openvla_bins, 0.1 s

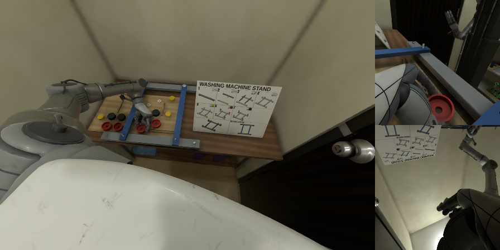R 281 406 369, 49 -67 -55, -60 -73 35, 104, tips 9 -10 133, 25 112 135, 7 113 135, -11 113 131. L -280 18 802, -27 91 30, -92 -34 20, 33, tips 13 -17 134, 15 -84 135, 7 -49 68, -11 -46 60. Base. Camera 719, 0 -53 -85

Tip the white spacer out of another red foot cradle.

128 128 128 128 128 128 255 128 128 128 128 128 128 128 128 128 128 128 128 128 128 128 128 128 128 81 128 130 128 128 128 128 128 128 128 128 128 128 128 128 128
